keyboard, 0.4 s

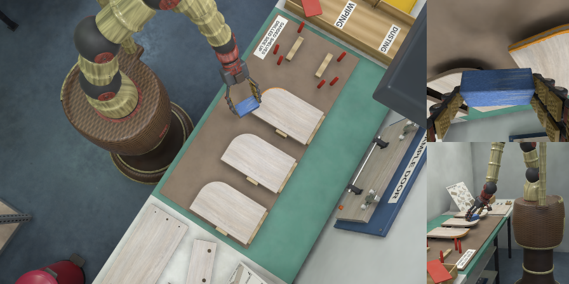R 120 1273 386, 33 76 -56, 86 1 51, 89. Base. Camera 1417, 0 98 18, 100 0 0

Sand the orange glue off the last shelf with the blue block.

> d39 f29 w71 q7 x13
